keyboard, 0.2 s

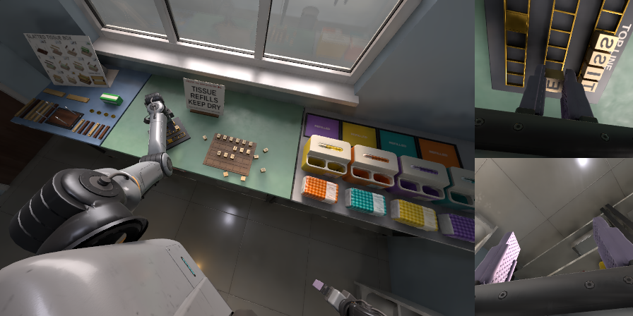R 346 765 -236, 0 100 0, -71 0 71, 94. L -397 790 559, 0 100 0, -54 0 84, 23. Base. Head 45 66. Camera 1653, 0 91 41, 100 0 0

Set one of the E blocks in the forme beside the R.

L> f18 x23
